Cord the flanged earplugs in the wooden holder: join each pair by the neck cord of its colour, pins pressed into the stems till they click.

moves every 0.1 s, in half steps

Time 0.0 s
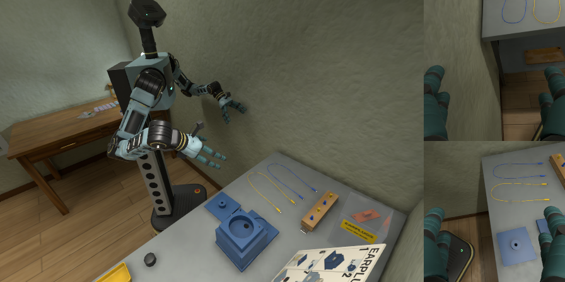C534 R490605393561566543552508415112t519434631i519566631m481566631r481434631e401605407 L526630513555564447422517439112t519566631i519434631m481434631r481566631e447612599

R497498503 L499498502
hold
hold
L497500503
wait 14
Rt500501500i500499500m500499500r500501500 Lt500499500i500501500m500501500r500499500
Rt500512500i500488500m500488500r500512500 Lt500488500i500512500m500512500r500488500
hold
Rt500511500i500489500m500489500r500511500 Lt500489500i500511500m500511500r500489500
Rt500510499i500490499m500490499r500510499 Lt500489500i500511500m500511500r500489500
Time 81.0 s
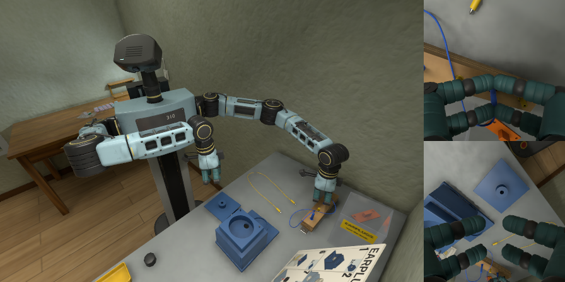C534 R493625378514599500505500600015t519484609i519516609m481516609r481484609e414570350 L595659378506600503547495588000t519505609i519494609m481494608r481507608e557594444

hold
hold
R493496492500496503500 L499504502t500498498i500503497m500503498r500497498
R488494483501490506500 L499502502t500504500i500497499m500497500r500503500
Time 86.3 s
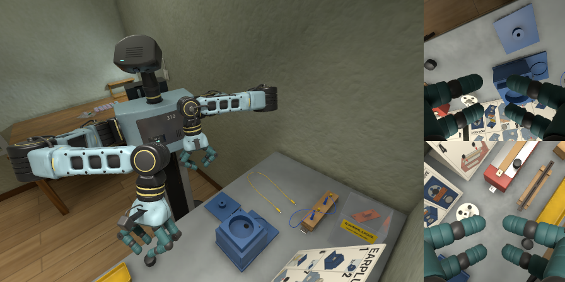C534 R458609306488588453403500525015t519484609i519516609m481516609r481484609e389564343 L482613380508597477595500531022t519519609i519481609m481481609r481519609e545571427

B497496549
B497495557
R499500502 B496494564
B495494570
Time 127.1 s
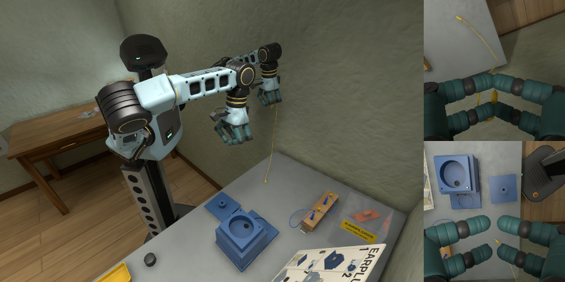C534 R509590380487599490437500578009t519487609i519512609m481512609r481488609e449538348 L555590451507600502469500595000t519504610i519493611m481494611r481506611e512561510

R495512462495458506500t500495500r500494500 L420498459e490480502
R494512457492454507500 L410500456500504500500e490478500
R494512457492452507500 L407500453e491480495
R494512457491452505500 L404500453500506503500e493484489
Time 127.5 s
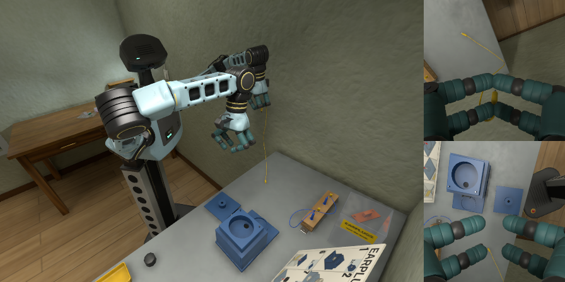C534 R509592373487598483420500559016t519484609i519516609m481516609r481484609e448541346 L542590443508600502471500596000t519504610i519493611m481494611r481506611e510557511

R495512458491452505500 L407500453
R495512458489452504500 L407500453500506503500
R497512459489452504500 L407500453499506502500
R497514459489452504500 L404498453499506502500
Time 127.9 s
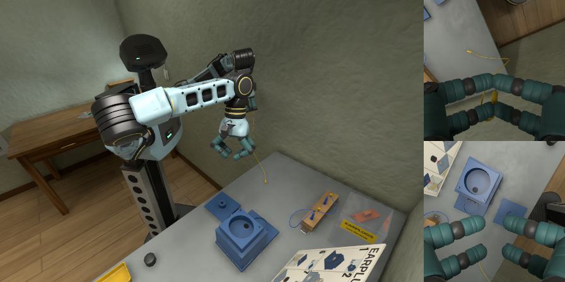C534 R509594365490596475407500536016t519484609i519516609m481516609r481484609e447543342 L527590436508600502474500596000t519504610i519493611m481494611r481506611e509555508

R497514459489452504500 L404498453
R496512461487452503500 L404500453499504502500e492482462
R497512462489452501500 L407500453499504502500e489480460
R497512462489450501500 L416500458
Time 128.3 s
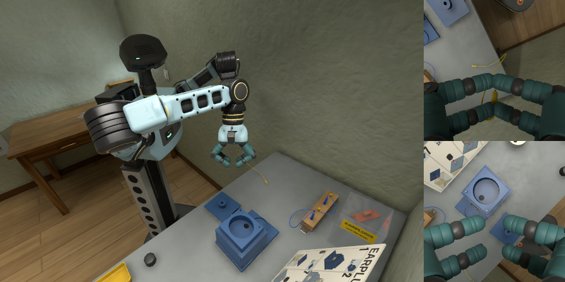C534 R509596358497594467400500510016t519484609i519516609m481516609r481484609e444545339 L512590428508600502476500597000t519504610i519493611m481494611r481506611e508552502

R497512462489450501500e475512477 L426498464
R499512463488452498500 L441498471
R499512466488452498500 L455500479
R498510470490456497500 L472500490
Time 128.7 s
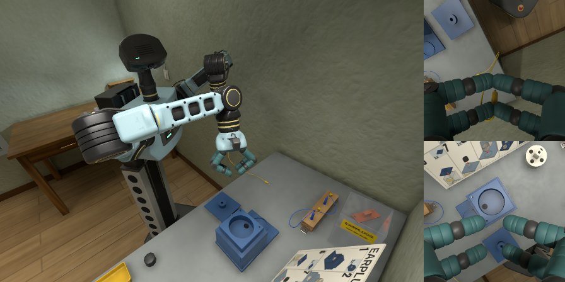C534 R509598352507592462402500482016t519484609i519516609m481516609r481484609e440547335 L503590423507600502476500597000t519504610i519493611m481494611r481506611e506550497

R497510475491462498500 L485500496
R498506480494470498500
R497504487496478499500
R498502493
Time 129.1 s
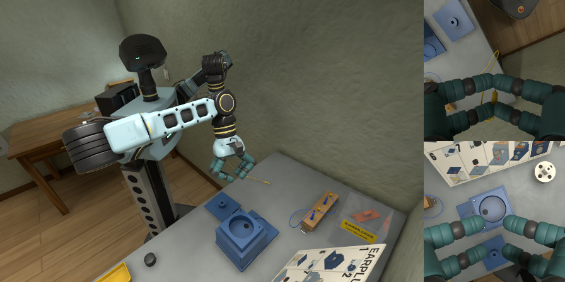C534 R509600348514591461406500466016t519484609i519516609m481516609r481484609e436551331 L502590422507600502476500597000t519504610i519493611m481494611r481506611e506550496

hold
hold
hold
hold
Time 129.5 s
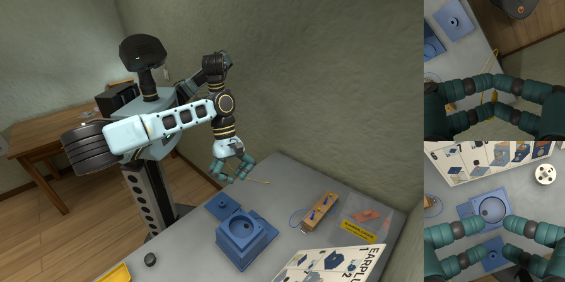C534 R509600348515591461406500465016t519484609i519516609m481516609r481484609e435551330 L502590422507600502476500597000t519504610i519493611m481494611r481506611e506550496

hold
L499498504
R499498504
hold
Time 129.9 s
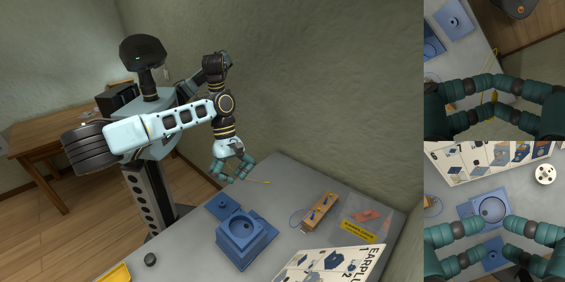C534 R509600348515591461406500465016t519484609i519516609m481516609r481484609e435551330 L502590422507600502476500597000t519504610i519493611m481494611r481506611e506550496

hold
hold
hold
B500500499
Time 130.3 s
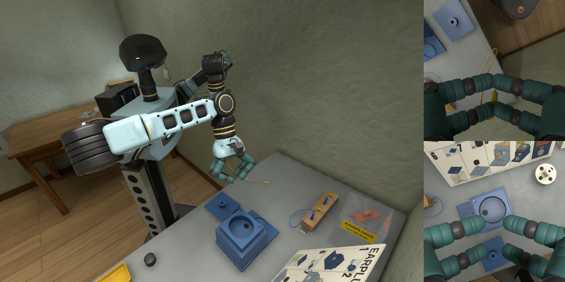C534 R509600348515591461406500465016t519484609i519516609m481516609r481484609e435551331 L502590422507600502476500597000t519504610i519493611m481494611r481506611e506550496

B502501492
B504503480
R499498502 B506505467
B508507456
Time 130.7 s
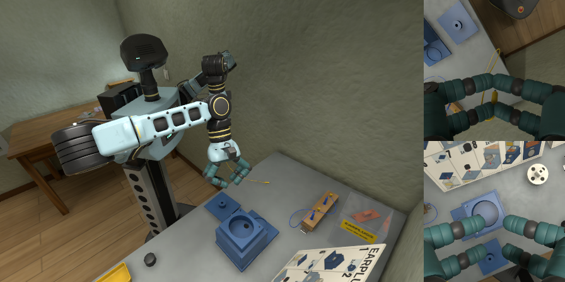C534 R504600343512591460404500472016t519484609i519516609m481516609r481484609e430551331 L503590417507600501484500599000t519504610i519493611m481494611r481506611e511550492

B510508447
B512509438
B513510431
B514511427
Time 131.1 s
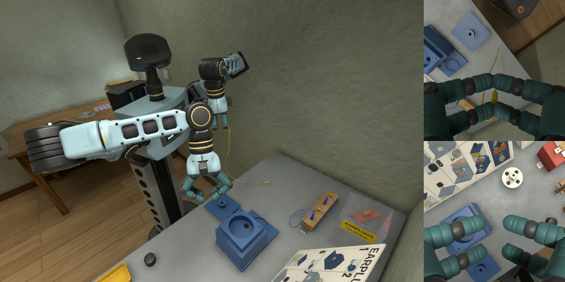C534 R488600330504591458400500491016t519484609i519516609m481516609r481484609e414551332 L501590404507600500503500600000t519504610i519493611m481494611r481506611e523550476

B515511425
B515511425
B514511427
B513510431
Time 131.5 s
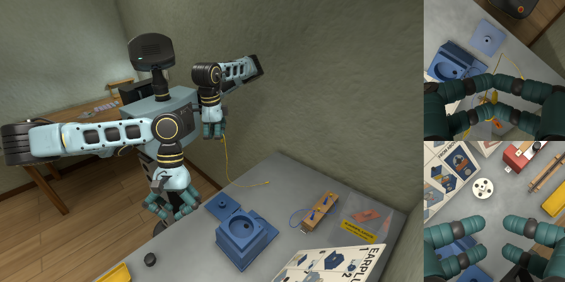C534 R467600320494591459401500514016t519484609i519516609m481516609r481484609e396551339 L497590389507600498526500597000t519504610i519493611m481494611r481506611e534550455

B512509436
B511508444
B509507454
B507505466
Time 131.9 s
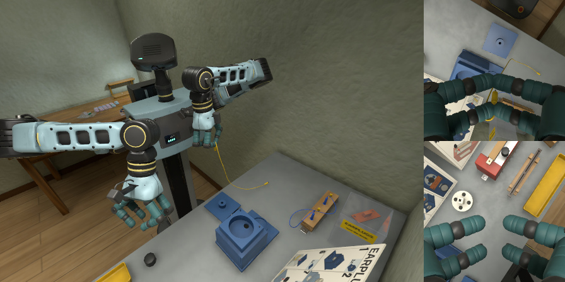C534 R451600316488591460404500530016t519484609i519516609m481516609r481484609e383551347 L491590379506600497541500591000t519504610i519493611m481494611r481506611e539550436

B504504478
B502502489
hold
hold
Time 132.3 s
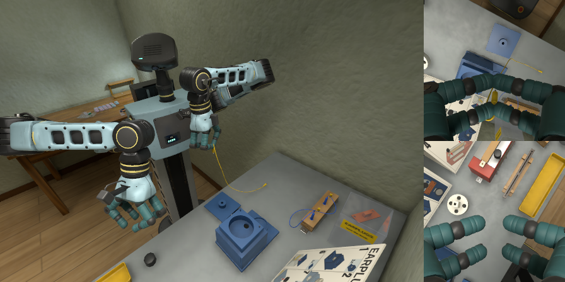C534 R448600316486591460405500533016t519484609i519516609m481516609r481484609e380551349 L490590377506600497543500590000t519504610i519493611m481494611r481506611e540550432

hold
hold
hold
hold
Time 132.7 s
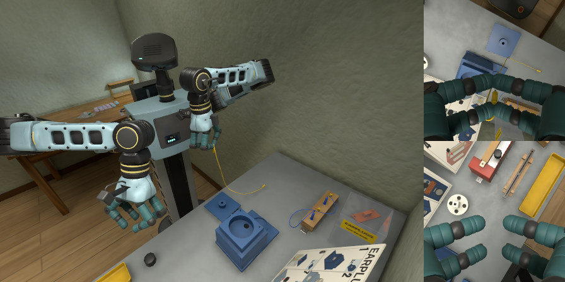C534 R448600316486591461405500532016t519484609i519516609m481516609r481484609e380551349 L490590377506600497543500590000t519504610i519493611m481494611r481506611e540550432

hold
hold
hold
hold
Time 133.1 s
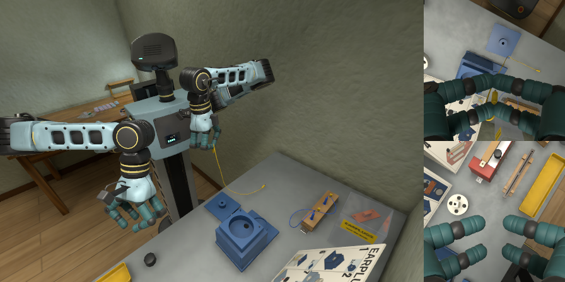C534 R448600316486591460405500532016t519484609i519516609m481516609r481484609e380551349 L490590377506600497543500590000t519504610i519493611m481494611r481506611e540550432

hold
hold
hold
hold
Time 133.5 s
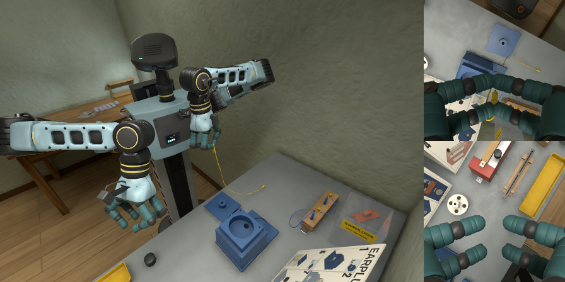C534 R448600316486591460405500532016t519484609i519516609m481516609r481484609e380551349 L490590377506600497543500590000t519504610i519493611m481494611r481506611e540550432

hold
hold
hold
hold
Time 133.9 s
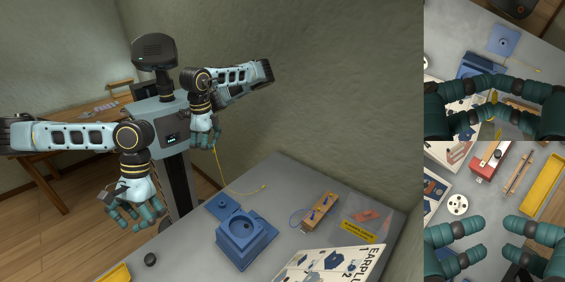C534 R448600316486591460405500532016t519484609i519516609m481516609r481484609e380551349 L490590377506600497543500590000t519504610i519493611m481494611r481506611e540550432

hold
hold
hold
hold
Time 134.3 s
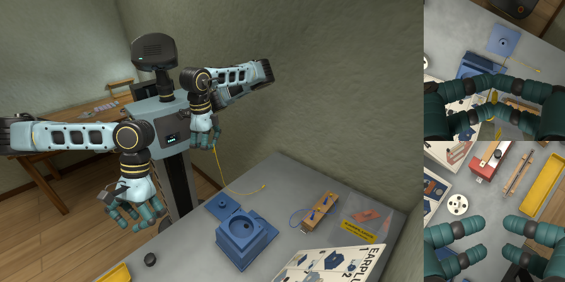C534 R448600316486591460405500532016t519484609i519516609m481516609r481484609e380551349 L490590377506600497543500590000t519504610i519493611m481494611r481506611e540550432

hold
hold
hold
hold
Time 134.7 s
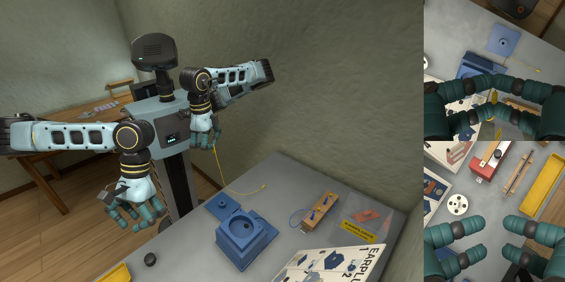C534 R448600316486591460405500532016t519484609i519516609m481516609r481484609e380551349 L490590377506600497543500590000t519504610i519493611m481494611r481506611e540550432

hold
hold
hold
hold
hold
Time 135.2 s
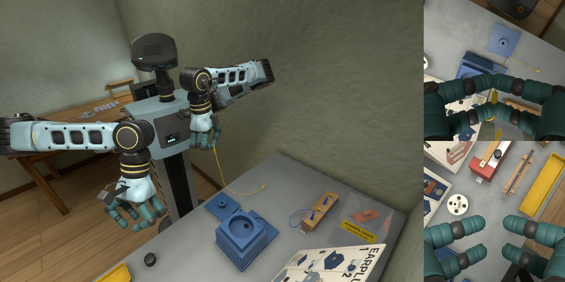C534 R448600316486591460405500532016t519484609i519516609m481516609r481484609e380551349 L490590377506600497543500590000t519504610i519493611m481494611r481506611e540550432

hold
hold
hold
hold
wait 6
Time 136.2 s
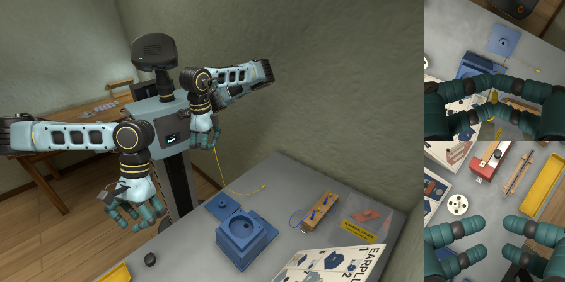C534 R448600316486591460405500532016t519484609i519516609m481516609r481484609e380551349 L490590377506600497543500590000t519504610i519493611m481494611r481506611e540550432

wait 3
L499498502
L493494497
L483490486
L470482473
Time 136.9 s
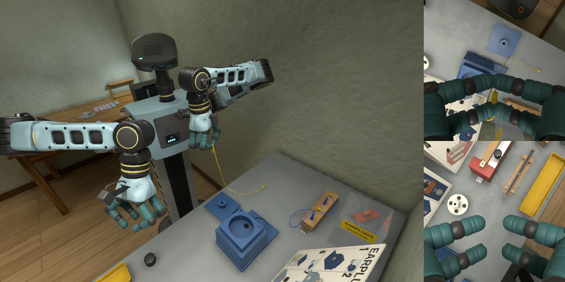C534 R448600316486591460405500532016t519484609i519516609m481516609r481484609e380551349 L489589376506600497543500590000t519504610i519493611m481494611r481506611e539549431

L465480461
L487494459
L521514461
L560536474
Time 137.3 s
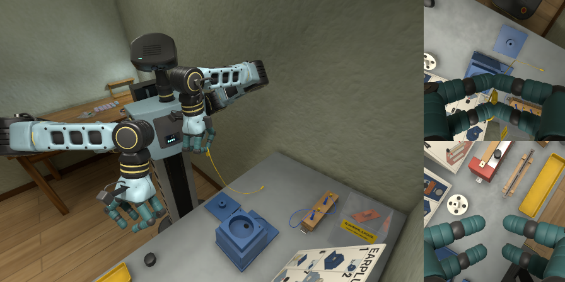C534 R448600315486591460405500532016t519484609i519516609m481516609r481484609e380551349 L486588369506600497543500590000t519504610i519493611m481494611r481506611e534550426

L584550488e549528519
L598556497
L601560502
L601560502
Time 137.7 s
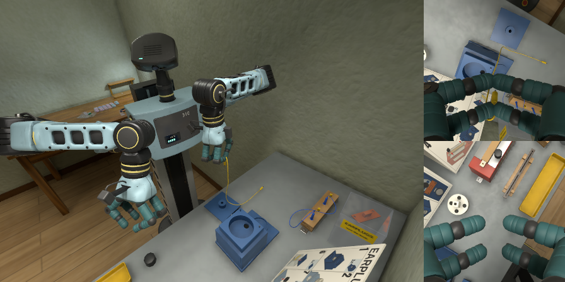C534 R448600316486591460405500532016t519484609i519516609m481516609r481484609e380551349 L501597367506600497543500590000t519504610i519493611m481494611r481506611e542555430

L601560502500502500500
L601560502
L603560503e544534535
L603560503
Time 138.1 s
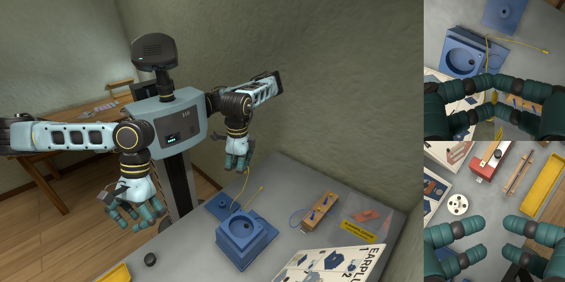C534 R448600316486591461405500532016t519484609i519516609m481516609r481484609e380551349 L517606367505600497544500590000t519504610i519493611m481494611r481506611e551561435

L604560502500502497500
L603558503
L606556503
L608548503
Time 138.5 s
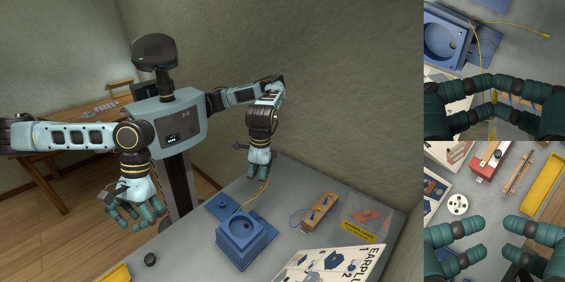C534 R448600316486591460405500532016t519484609i519516609m481516609r481484609e380551349 L534616367506600497545500589000t519504610i519493611m481494611r481506611e556567441

L611542505498502499500
L613534506e520524524
L613532506e515518520
L614528505e510514513
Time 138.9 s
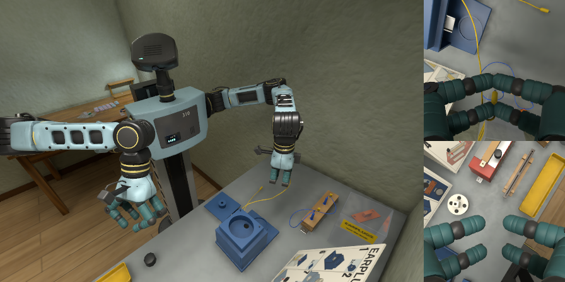C534 R448600316486591460405500532016t519484609i519516609m481516609r481484609e380551349 L552622367506600497546500589000t519504610i519493611m481494611r481506611e560571445

L616528506
L616528506498502499500
L616528506
L614530505
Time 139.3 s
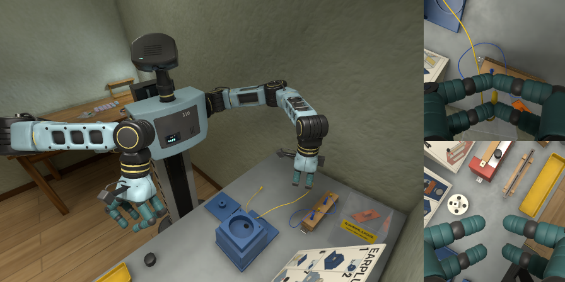C534 R448600316486591460405500532016t519484609i519516609m481516609r481484609e380551349 L571627368505600496546501589000t519504610i519493611m481494611r481506611e561574447

L609534505
L587544503500500497500
L560552502
L532554502
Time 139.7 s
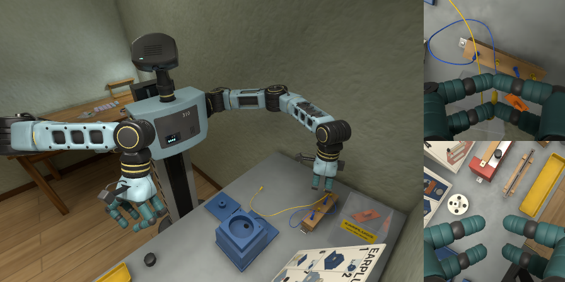C534 R448600316486591460405500532016t519484609i519516609m481516609r481484609e380551349 L586634368505600497547500588000t519504610i519493611m481494611r481506611e561579444

L513546503
L503530503
hold
hold
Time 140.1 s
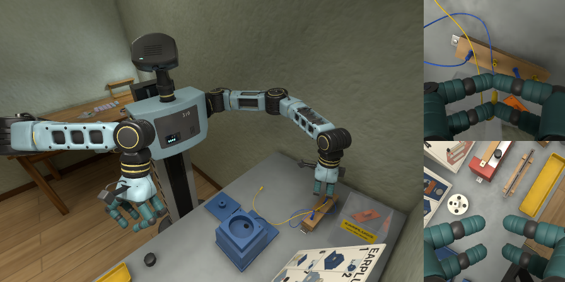C534 R448600316486591460405500532016t519484609i519516609m481516609r481484609e380551349 L588640369506600497547500588000t519504610i519493611m481494611r481506611e561582444

hold
hold
hold
hold
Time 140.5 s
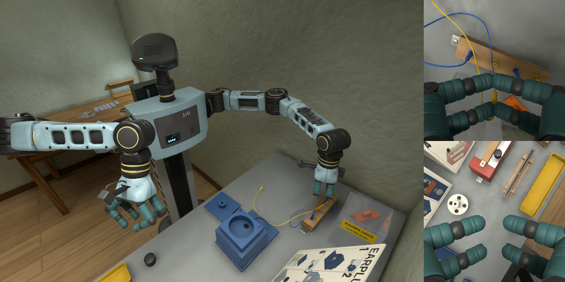C534 R448600316486591460405500532016t519484609i519516609m481516609r481484609e380551349 L588640368506600496547500588000t519504610i519493611m481494611r481506611e561582444

L497498500
hold
hold
hold
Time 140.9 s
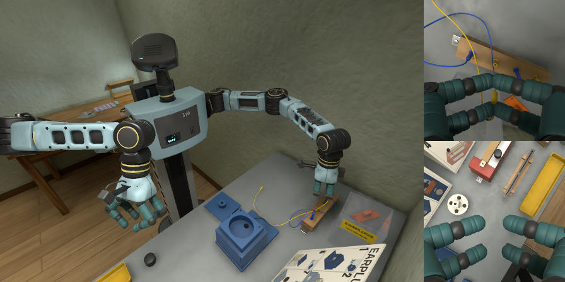C534 R448600316486591460405500532016t519484609i519516609m481516609r481484609e380551349 L588640368506600496547500588000t519504610i519493611m481494611r481506611e561582444

hold
hold
hold
hold
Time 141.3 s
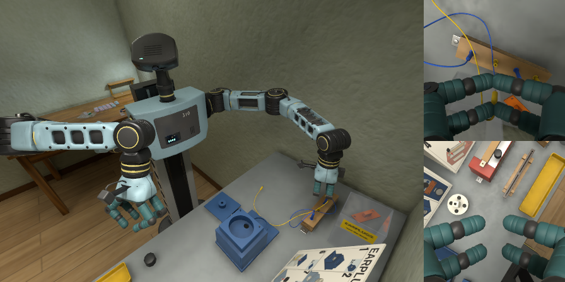C534 R448600316486591460405500532016t519484609i519516609m481516609r481484609e380551349 L588640368506600496547500588000t519504610i519493611m481494611r481506611e561582444

hold
hold
hold
hold
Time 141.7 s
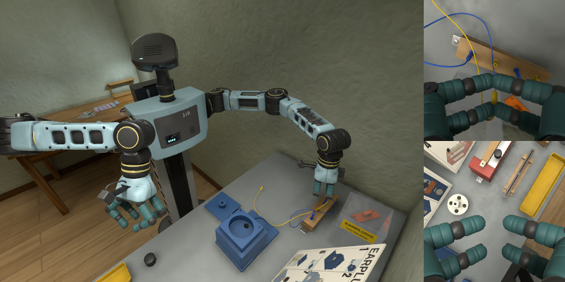C534 R448600316486591460405500532016t519484609i519516609m481516609r481484609e380551349 L588640368506600496547500588000t519504610i519493611m481494611r481506611e561582444

hold
hold
hold
hold
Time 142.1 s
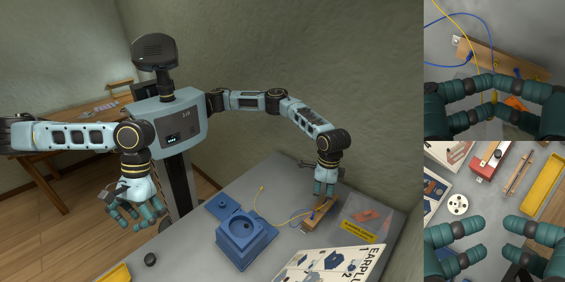C534 R448600316486591460405500532016t519484609i519516609m481516609r481484609e380551349 L588640368506600496547500588000t519504610i519493611m481494611r481506611e561582444

hold
hold
hold
hold
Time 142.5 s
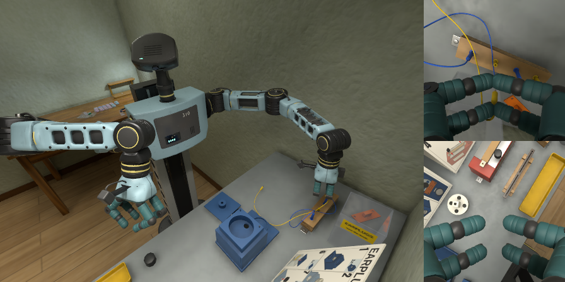C534 R448600316486591460405500532016t519484609i519516609m481516609r481484609e380551349 L588640368506600496547500588000t519504610i519493611m481494611r481506611e561582444

hold
hold
hold
hold
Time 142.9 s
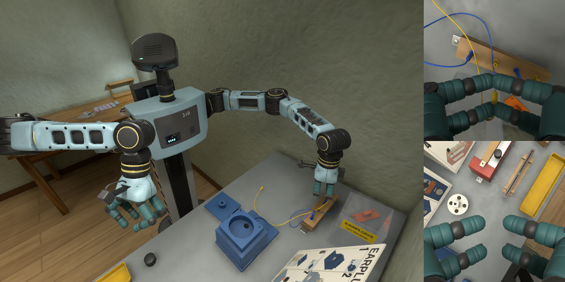C534 R448600316486591460405500532016t519484609i519516609m481516609r481484609e380551349 L588640368506600496547500588000t519504610i519493611m481494611r481506611e561582444

hold
hold
hold
hold
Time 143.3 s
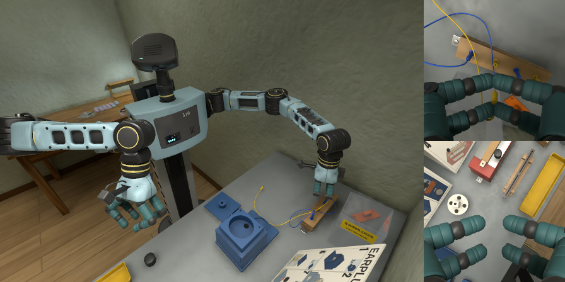C534 R448600316486591460405500532016t519484609i519516609m481516609r481484609e380551349 L588640368506600496547500588000t519504610i519493611m481494611r481506611e561582444

hold
hold
hold
hold
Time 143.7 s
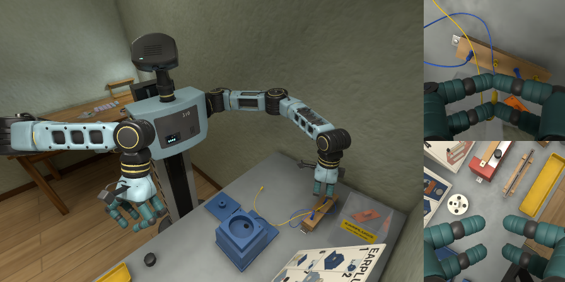C534 R448600316486591460405500532016t519484609i519516609m481516609r481484609e380551349 L588640368506600496547500588000t519504610i519493611m481494611r481506611e561582444

hold
hold
hold
hold
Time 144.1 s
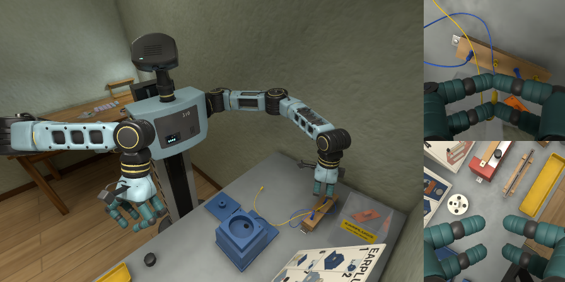C534 R448600316486591460405500532016t519484609i519516609m481516609r481484609e380551349 L588640368506600496547500588000t519504610i519493611m481494611r481506611e561582444

hold
hold
L495524506493500499500e507504513
L491548508488500498500
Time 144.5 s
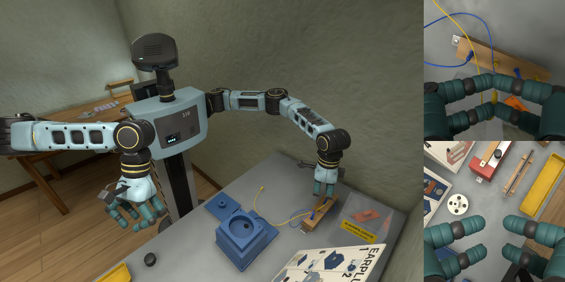C534 R448600316486591460405500532016t519484609i519516609m481516609r481484609e380551349 L588641368506600496547501588000t519504610i519493611m481494611r481506611e561582444

L490568510486500499500
L491574511487500497500
L492568509
L495554506
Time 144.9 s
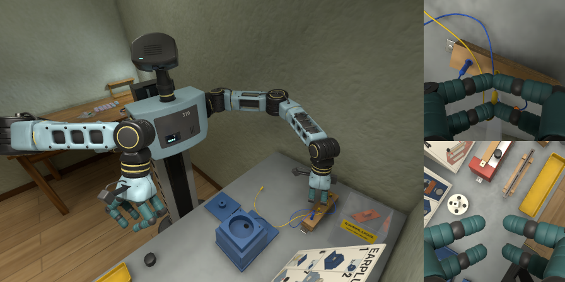C534 R448600316486591460405500532016t519484609i519516609m481516609r481484609e380551349 L586652369508599489547506588000t519504610i519493611m481494611r481506611e564586449

L497532503
hold
L499504502
hold
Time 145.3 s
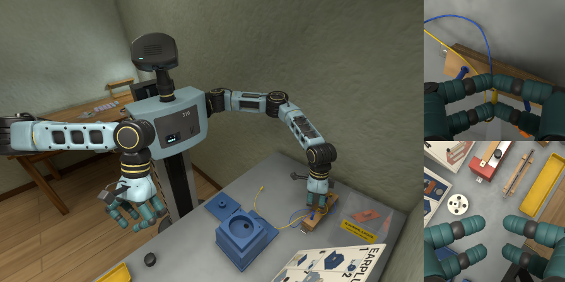C534 R448600316486591460405500532016t519484609i519516609m481516609r481484609e380551349 L586656369508599488547507588000t519504610i519493611m481494611r481506611e564588449

hold
hold
hold
hold
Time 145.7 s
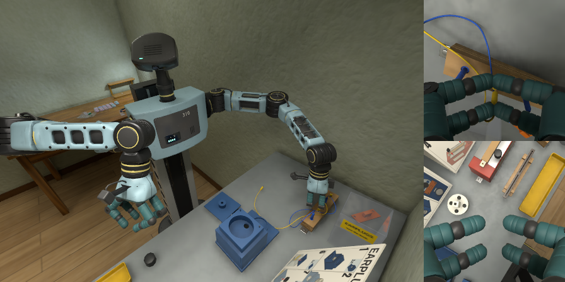C534 R448600316486591460405500532016t519484609i519516609m481516609r481484609e380551349 L586657369508599488547507588000t519504610i519493611m481494611r481506611e564588449

hold
hold
hold
hold
